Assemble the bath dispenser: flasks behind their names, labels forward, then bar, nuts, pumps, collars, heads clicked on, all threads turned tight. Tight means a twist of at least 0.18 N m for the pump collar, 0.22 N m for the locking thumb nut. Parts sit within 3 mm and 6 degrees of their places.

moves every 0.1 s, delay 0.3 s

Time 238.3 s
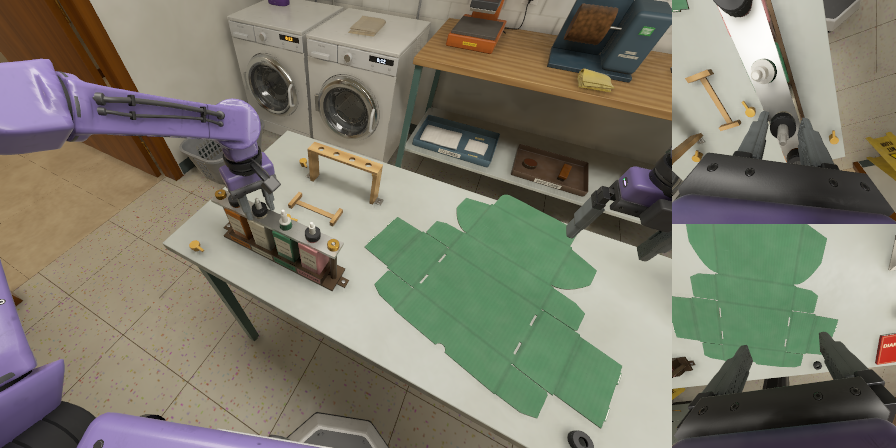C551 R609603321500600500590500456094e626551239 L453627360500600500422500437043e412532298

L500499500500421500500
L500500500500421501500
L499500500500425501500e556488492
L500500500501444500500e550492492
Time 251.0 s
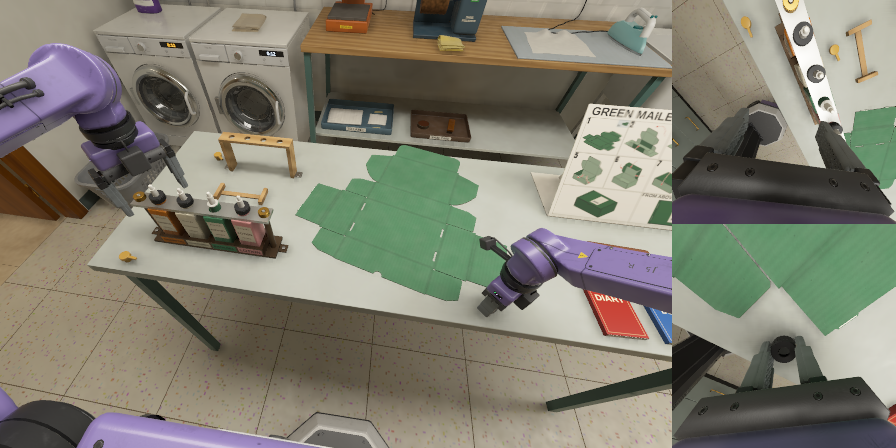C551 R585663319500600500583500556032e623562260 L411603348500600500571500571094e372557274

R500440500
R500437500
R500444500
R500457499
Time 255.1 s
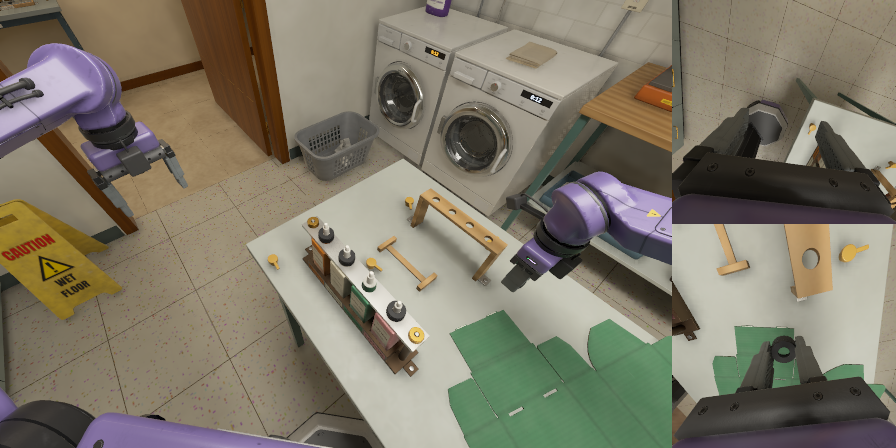C551 R585632319500600500583500556032e624553249 L411603348500600500571500571094e372557274

R486476500500481500500
R472460499500466500500
R460451499500454500500
R446452498500446500500
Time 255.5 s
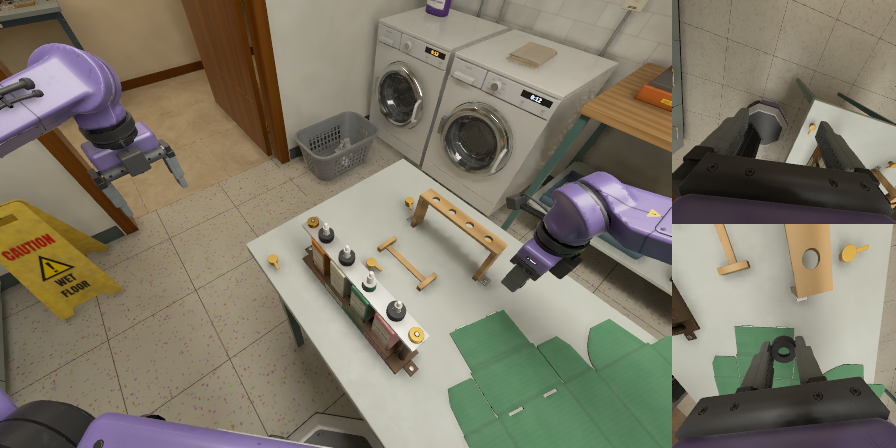C551 R584631319500600500582500558032e624553249 L411603347500600500571500571094e372557274

R436459499500442500500
R426473498499441500500
R420484498499441500500
R415493498499441501500
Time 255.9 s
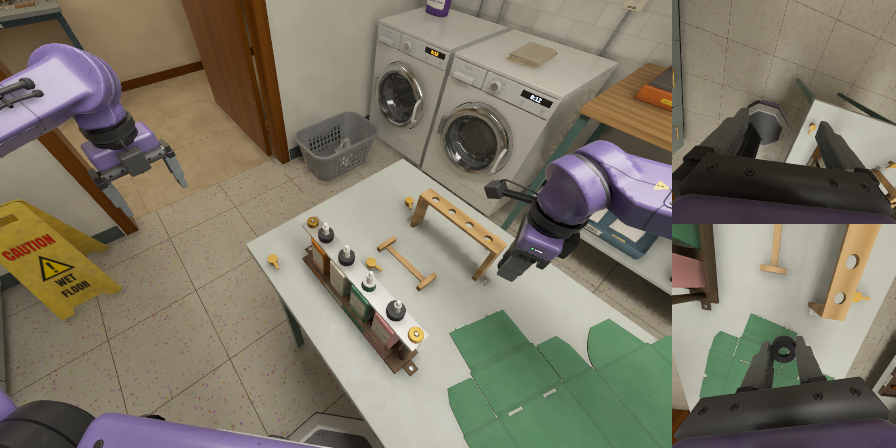C551 R573617319500600501548499588032e620545252 L411603348499600500571500571094e372557274

R413498498500442501500
R414500498500443501500
R418501498500446501500
R431501498500455502500
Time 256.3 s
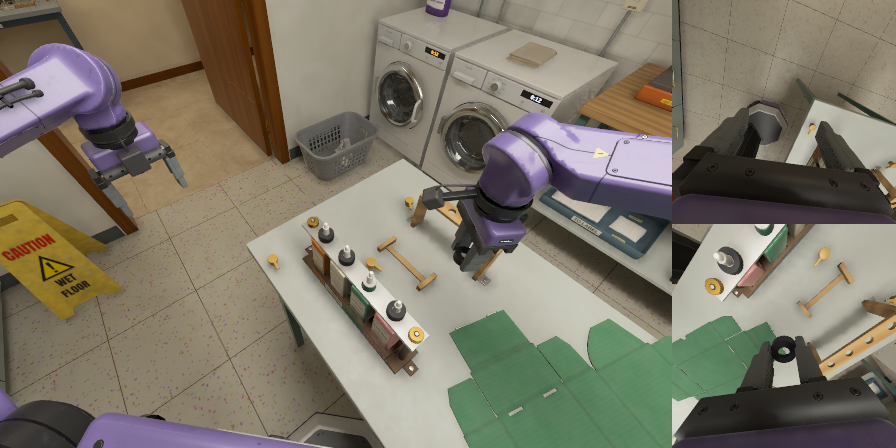C551 R548610318501600500483500599032e608536264 L411603348499600500571501571094e372557274

R448501498499467502500
R469501499500480502500
hold
R496500500
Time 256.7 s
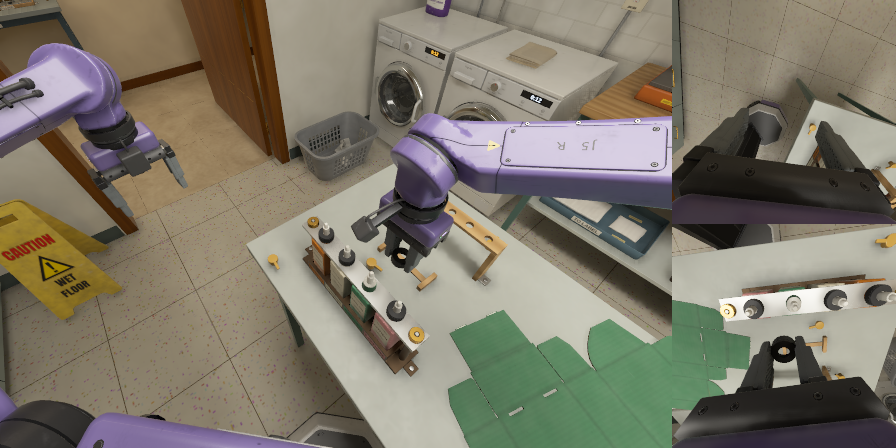C551 R525610318501600500434501575032e592533278 L411603347499600500571500571094e372557274

R500500500500500500500
hold
R500500500
R499504498
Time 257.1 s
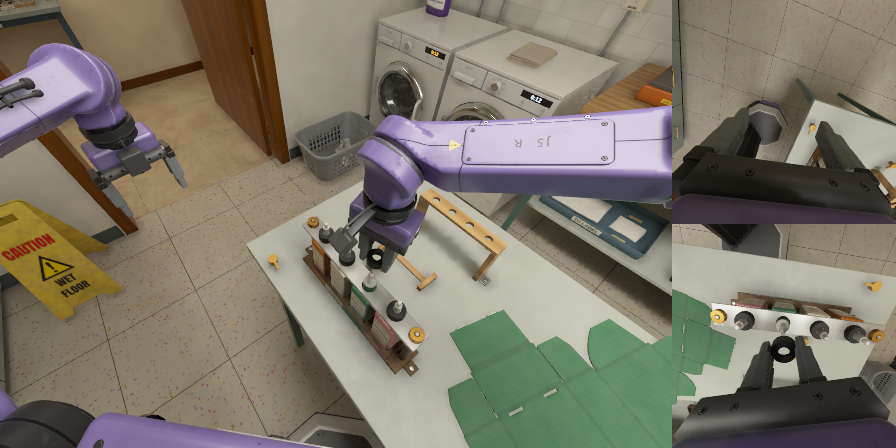C551 R514610317500600500418500557032e587534281 L411603348500600500571500571094e372557274

R497511495
R496518493
R496523494
R497525497
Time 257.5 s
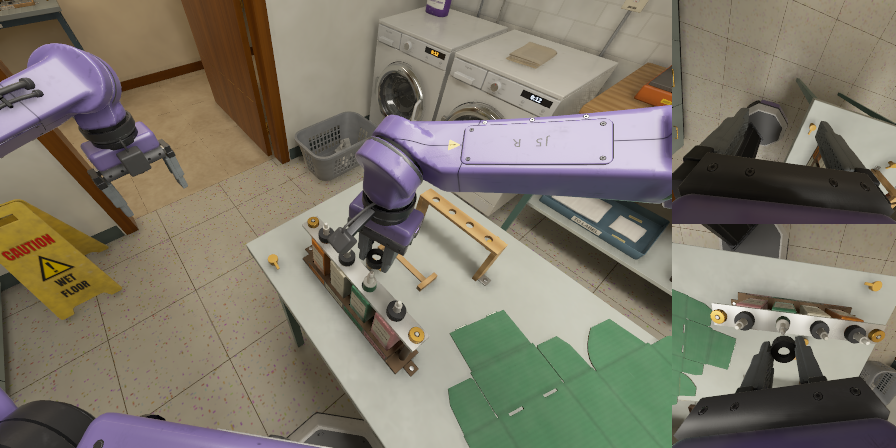C551 R514610317500600500418500557032e587534281 L411603347500600500571500571094e372557274

R499524499
R500520500500486500500
R500515500500463500500
R500509500500454500500
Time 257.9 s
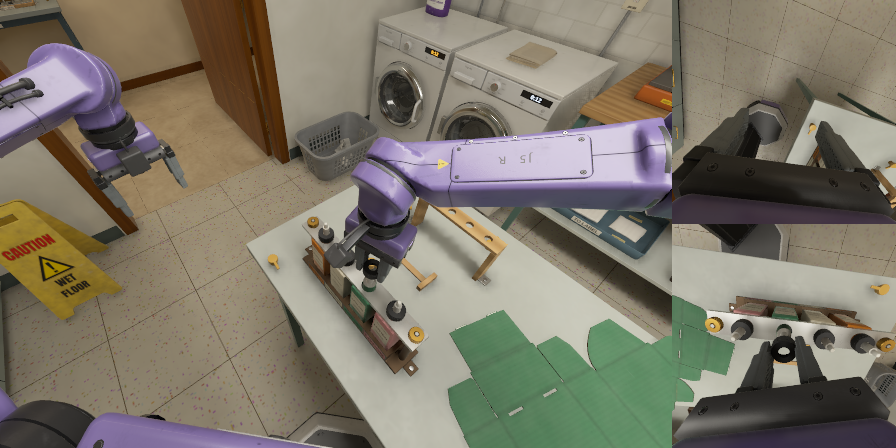C551 R512617316500600500418500557032e586536283 L411603348500600500571500571094e372557274

R500505499500464500500
hold
hold
hold
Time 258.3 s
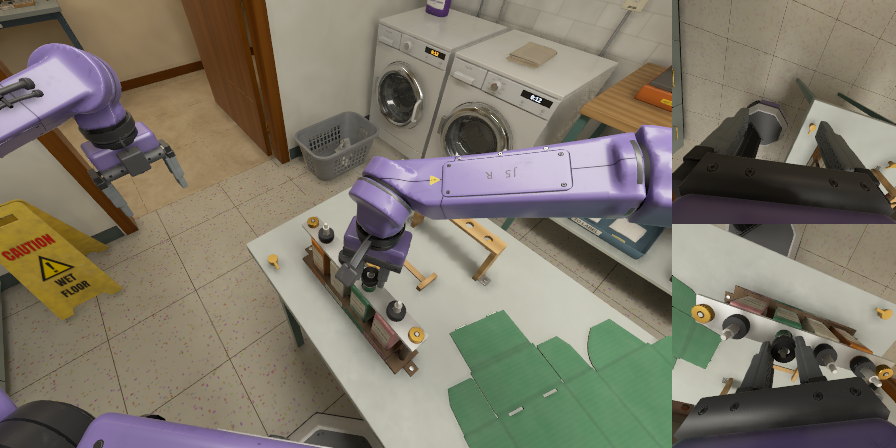C551 R512622315500600500405500531032e585539285 L411603348500600500571500571094e372557274

hold
R501501500
R501503500500497500500
R501506500500477500500
R501507500500454500500
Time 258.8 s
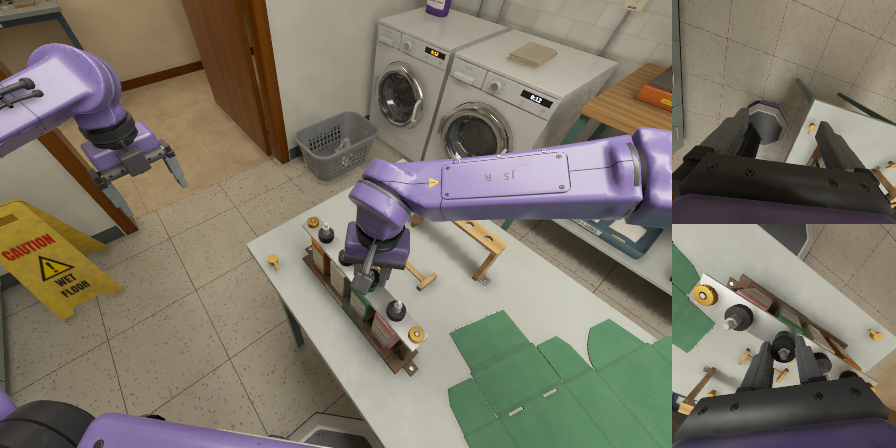C551 R512623315500600500401500516032e585539286 L411603348500600500571500571094e372557274

R500507500500435500500
R500505500500432500500e499500501
R500503500500449500500
hold
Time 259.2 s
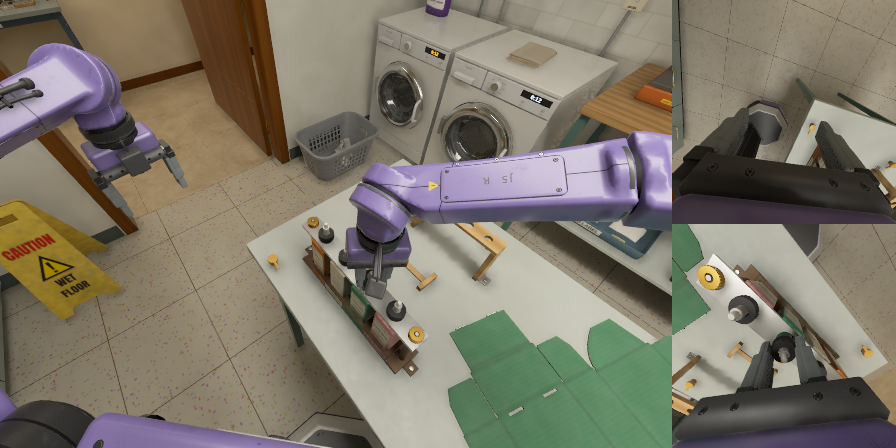C551 R513625316500600500401500486032e585540286 L411603348500600500571500571094e372557274

hold
hold
hold
hold
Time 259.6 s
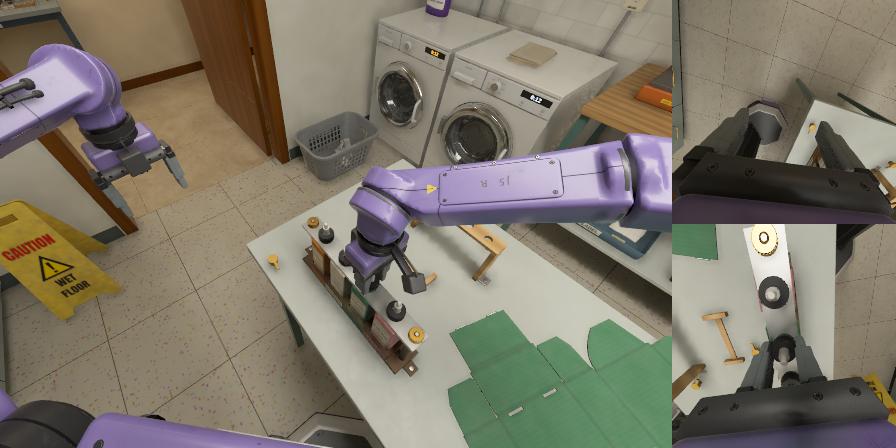C551 R513626316500600500422500438032e585540286 L411603348500600500571500571094e372557274

R500501500
R500503500
hold
R500502500500503500500
R500501500500523500500
R500501500500546500500
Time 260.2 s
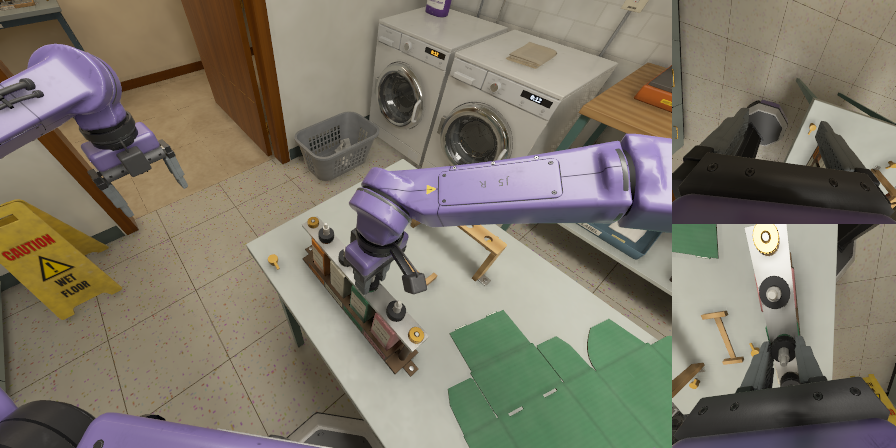C551 R513626316500600500423500437032e585541287 L411603348500600500571500571094e372557274

R500501500500564500500
R500501500500572500500
R501501500500574500500
R501501500500574500500
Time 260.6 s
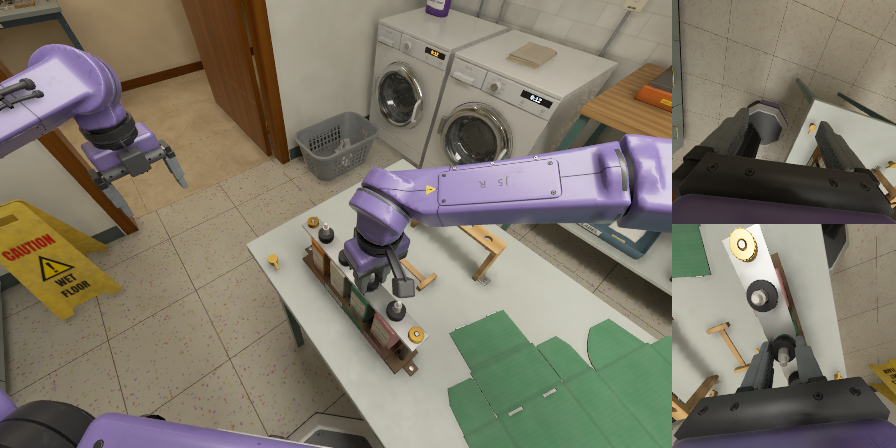C551 R513626316500600500412500453032e585541287 L411603348500600500571500571094e372557274

R501501500500574500500e498497499
R500501500500574500500
R500501500500574500500
R500501500500574500500
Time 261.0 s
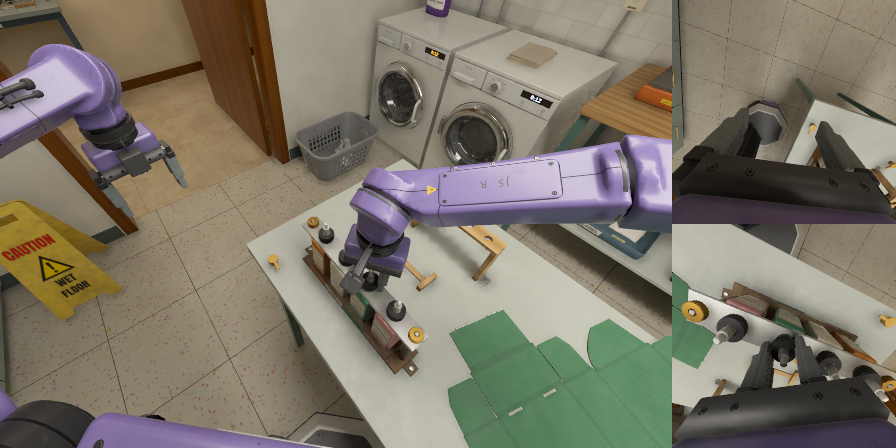C551 R513626316500600500409500542032e585541287 L411603348500600500571500571094e372557274

R500501500500574500500
R500501500500574500500
R500501500500574500500
R500501500500574500500
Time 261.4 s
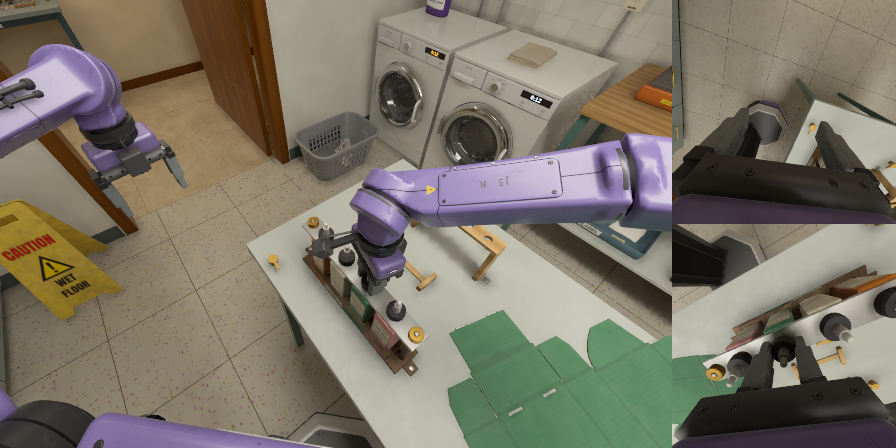C551 R513627316500600500471500596032e585540286 L411603348500600500571500571094e372557274

R500501500500574500500e497497499
R500501500500574500500
R500501500500574500500
R500501500500574500500
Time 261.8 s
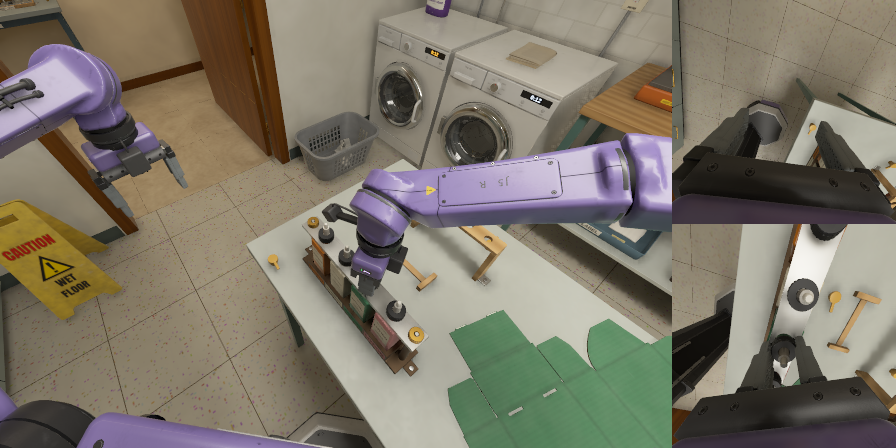C551 R513627316500600500543500590032e585540286 L411603348500600500571500571094e372557274

R500501501500574500500
R500501501500574500500e497496499
R500501501500574500500
R500501501500574500500
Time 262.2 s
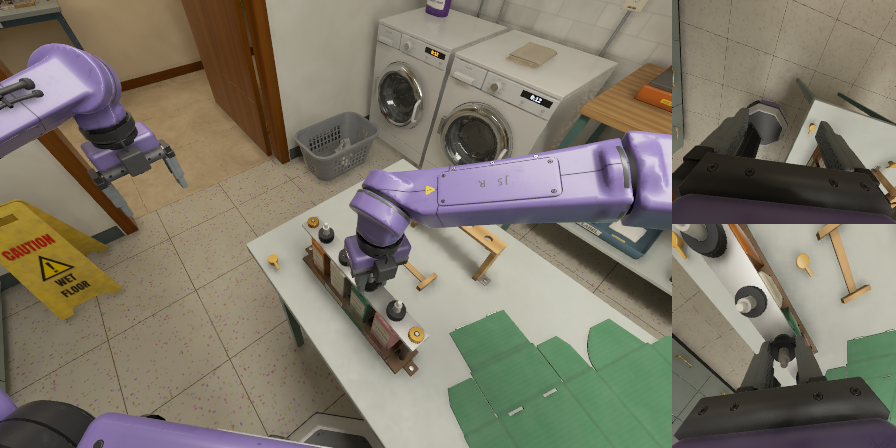C551 R513627315500600500598500518032e584539286 L411603348500600500571500571094e372557274

R500501501500574500500
R500501501500574500500
R500501501500574500500e497495498
R500501501500574500500
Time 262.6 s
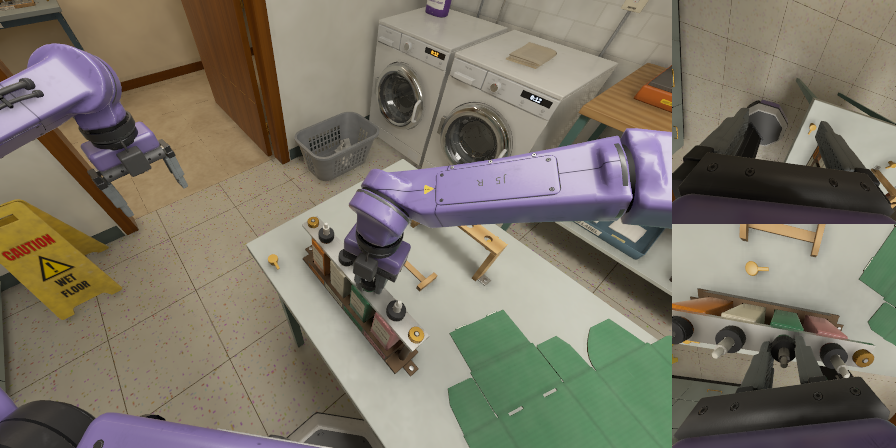C551 R513627316500600500579500439032e583538286 L411603348500600500571500571094e372557274

R501501501500574500500
R501501500500570500500
R501501500501550500500
R500501500501528500500
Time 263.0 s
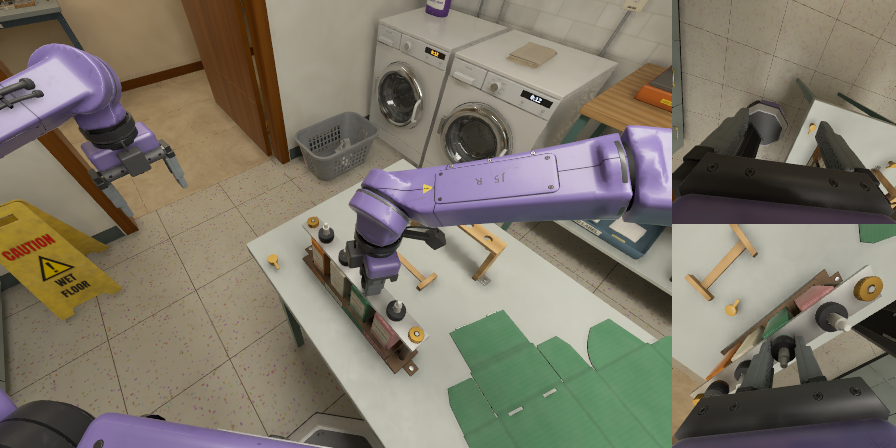C551 R512627316500600500518500402032e582536285 L411603348500600500571500571094e372557274

hold
hold
hold
hold
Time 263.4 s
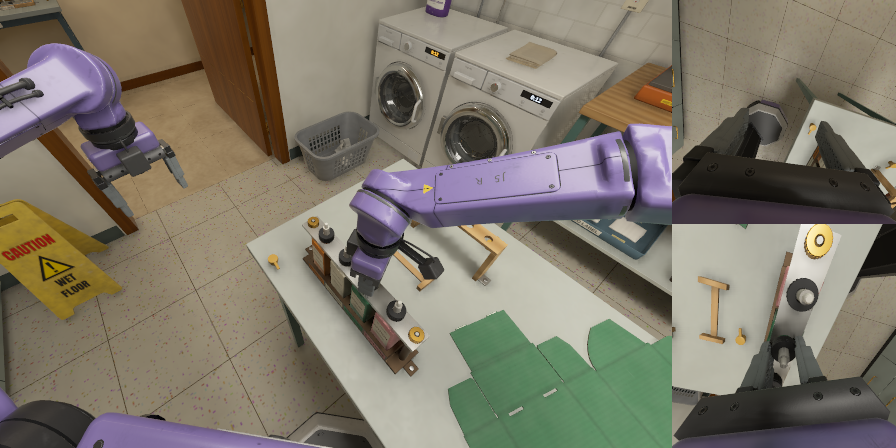C551 R513627316500600500455500411032e582535285 L411603348500600500571500571094e372557274

R500501501500499500510
hold
hold
hold
R500499500500487500500
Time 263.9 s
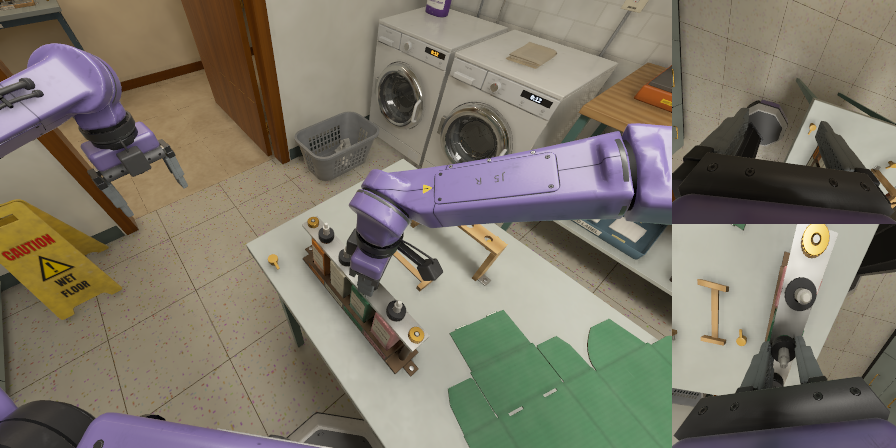C551 R513627316500600500454500411032e581535285 L411603348500600500571500571094e372557274

R500499499500466500500
R501499499500445500500
R501500500500432500500
R501500500500428500500
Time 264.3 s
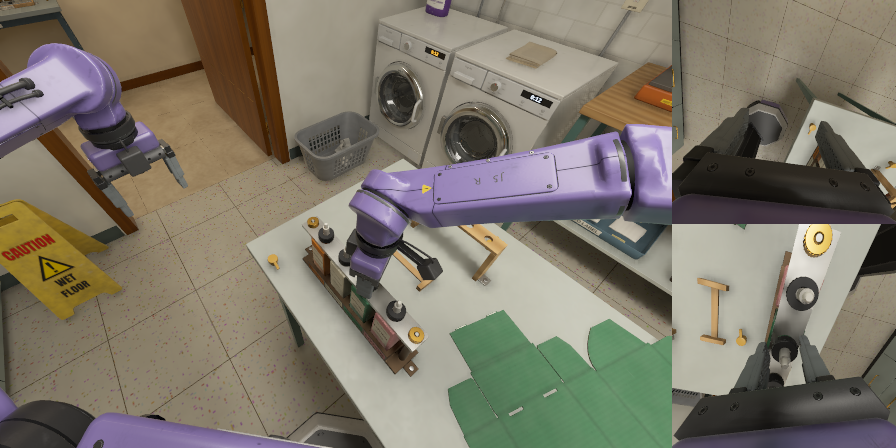C551 R512627316500600500456500410042e581536285 L411603347500600500571500571094e372557274

R500500500500427500500e502502501
R500500500500427500500
R500500500500427500500
R500500500500427500500
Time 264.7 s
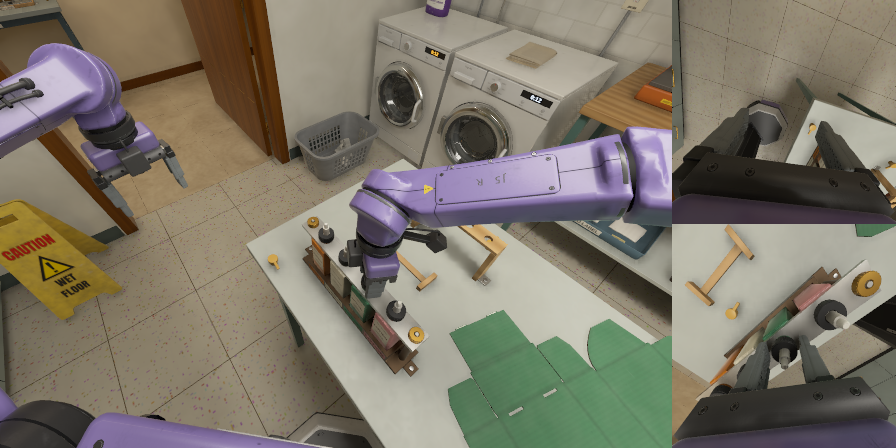C551 R513627316500600500522500402042e583537285 L411603348500600500571500571094e372557274

R500500500500427501500
R500500499500427501500
R500500499500427500500
R500500500500427500500
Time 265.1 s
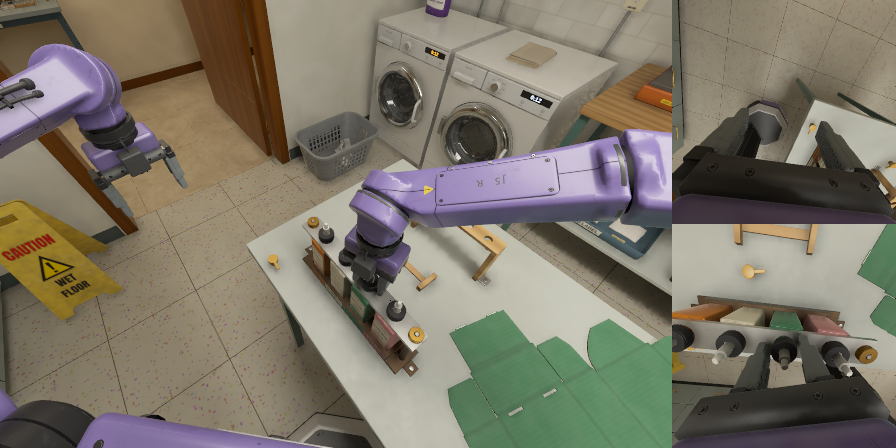C551 R513627316500600500581500442042e583538286 L411603348500600500571500571094e372557274

R500500500500426500500
R500500500500426500500e500500500
R500500500500427500500
R500500500500427500500
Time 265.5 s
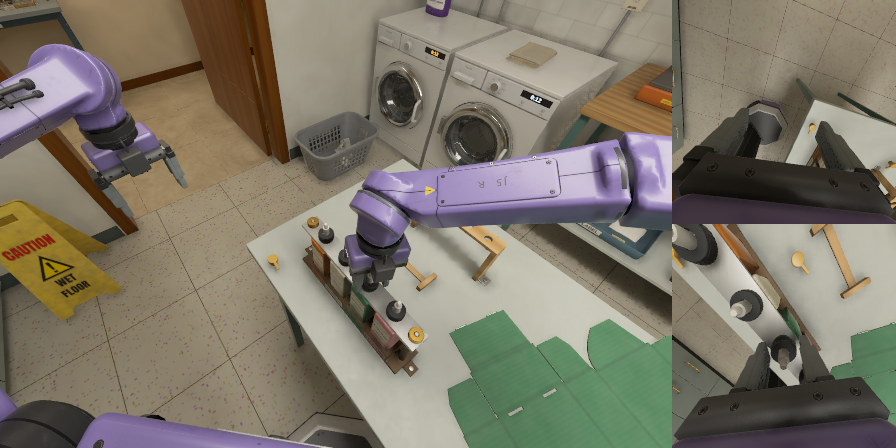C551 R513627315500600500595500531042e584539286 L411603347500600500571500571094e372557274

R500499500500427500500
R500499500500439500500
R501500500500461500500
R500500500500483500460
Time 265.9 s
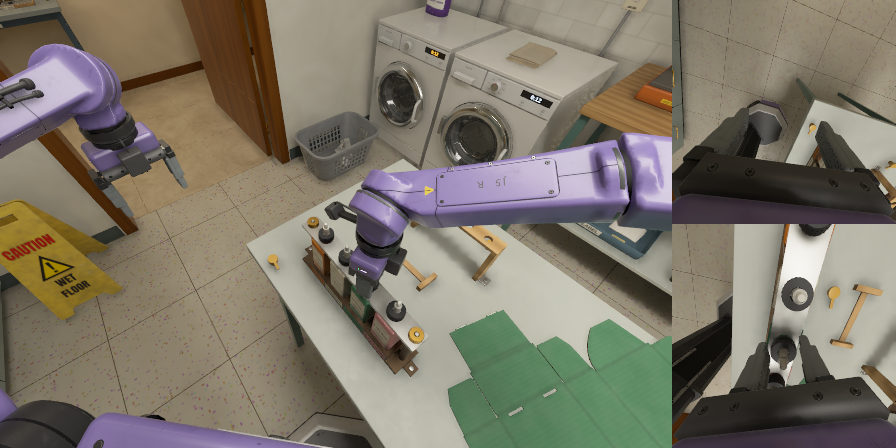C551 R513627316500600500541500591042e584540286 L411603347500600500571500571094e372557274

R500500500500495500460
R500500500500499500463
hold
R500500499500513500500
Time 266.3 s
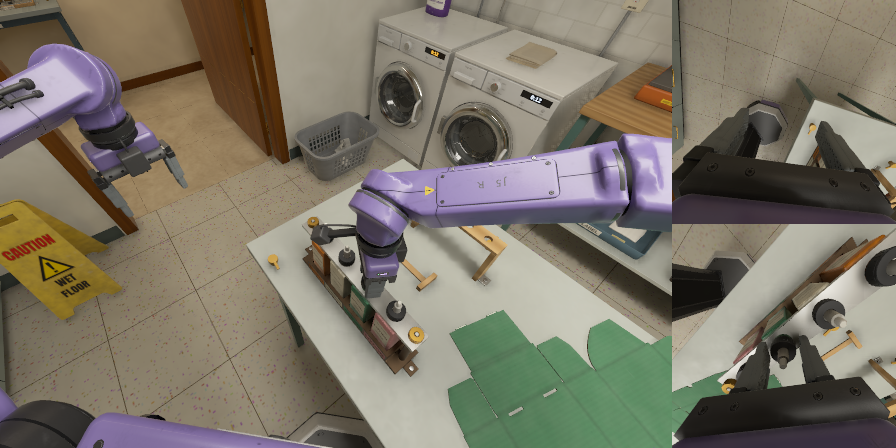C551 R513627316501600500488500599037e584540287 L411603348500600500571500571094e372557274

R500500499500535500500
R500500500500557501500
R500500500500569501500e499497498
R500500500500573501500
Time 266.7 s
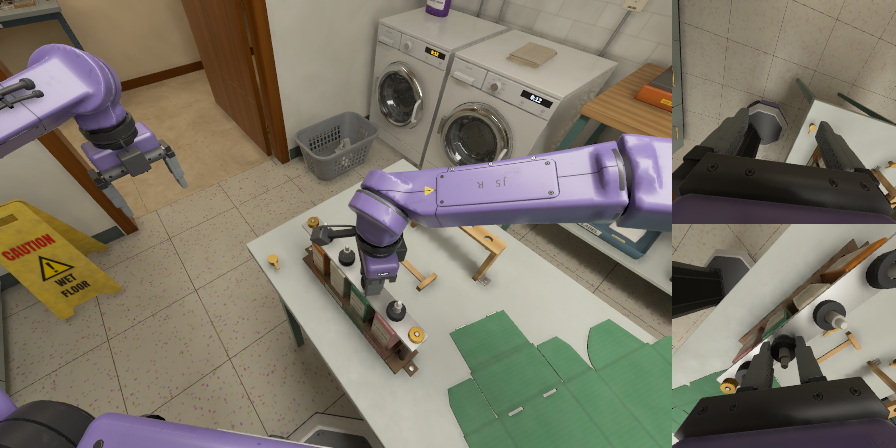C551 R513627316501600500487500599032e584540287 L411603348500600500571500571094e372557274

R500501500500573500500
R500501500500574500500
R500501500500574500500
R500501500500574500500
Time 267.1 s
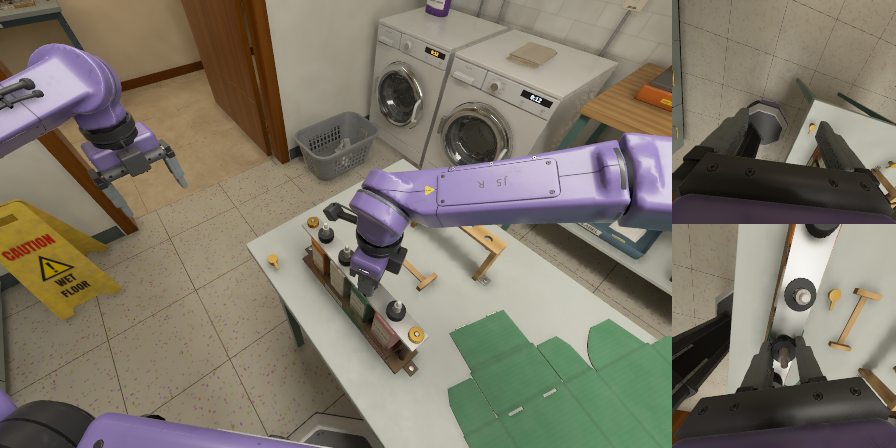C551 R513627316500600500555500583032e584539286 L411603348500600500571500571094e372557274

R500501500500574500500
R500501500500574500500e498495498
R500500501500574500500
R500500501500574500500
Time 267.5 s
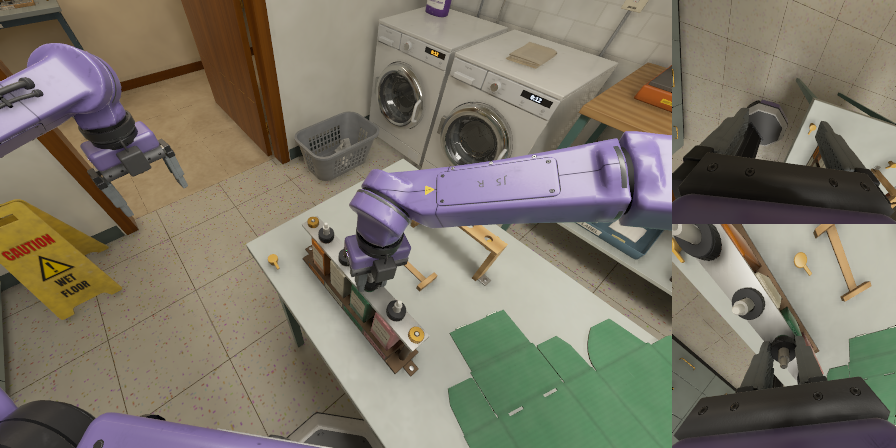C551 R513627316500600500597500525032e584539286 L411603348500600500571500571094e372557274

R500500501500574500500
R500501501501574500500
R500501500501574500500
R500501500501574500500
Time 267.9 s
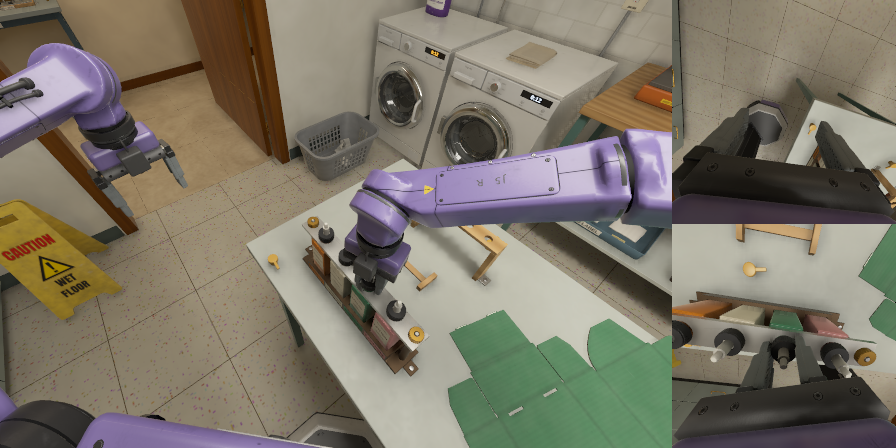C551 R513627316500600499577500436032e583538286 L411603348500600500571500571094e372557274

R500500500501574500500
R501500501500561500500
R501500501500539500500
hold
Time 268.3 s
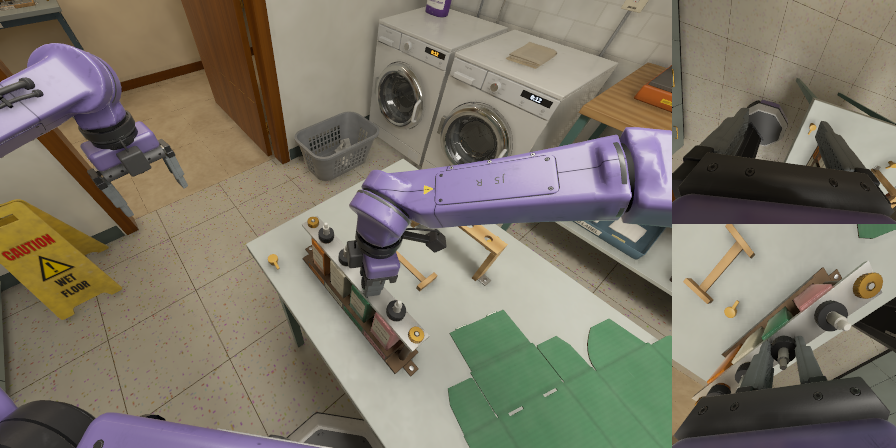C551 R512627316500600500504500400032e582537286 L411603348500600500571500571094e372557274

hold
hold
hold
R500500500501500499510
